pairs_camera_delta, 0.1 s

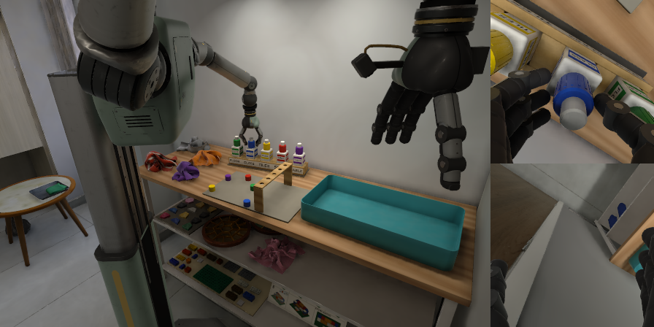R 234 -17 399, 5 91 41, 0 -41 91, 126, tips 0 -75 145, 23 74 147, 0 74 147, -23 74 147. L 34 -114 1564, 5 91 40, -100 4 4, 42, tips 0 31 145, 23 -29 147, 0 -29 147, -23 -29 146. Base. Camera 670, -5 -91 -41

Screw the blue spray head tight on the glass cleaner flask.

R: position x=+0 y=+0 z=+0 rotation rx=+0.1 ry=+0.0 rz=-0.1 | L: position x=+1 y=+0 z=-1 rotation rx=-1.3 ry=-24.6 rz=-10.9 grip=+1 thumb thumb_x=+0 thumb_y=+0 thumb_z=+0 index index_x=+0 index_y=+0 index_z=+0 middle middle_x=+0 middle_y=+0 middle_z=+0 ring ring_x=+0 ring_y=+0 ring_z=+0 | base forward=+0 left=+0 turn_left=+0.0
